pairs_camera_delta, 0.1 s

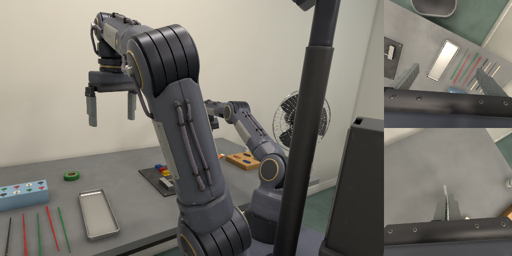R 105 49 1509, 13 71 69, 98 -19 1, 4. L -208 -26 679, -6 97 24, -60 16 -79, 110. Base. Camera 1309, 6 -97 -25

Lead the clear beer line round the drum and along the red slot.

R: position x=-71 y=-3 z=-10 rotation rx=+3.7 ry=-7.0 rz=-2.3 grip=-4 | L: position x=+0 y=+0 z=+0 rotation rx=+0.1 ry=+0.0 rz=+0.0 | base forward=+0 left=+0 turn_left=+0.0
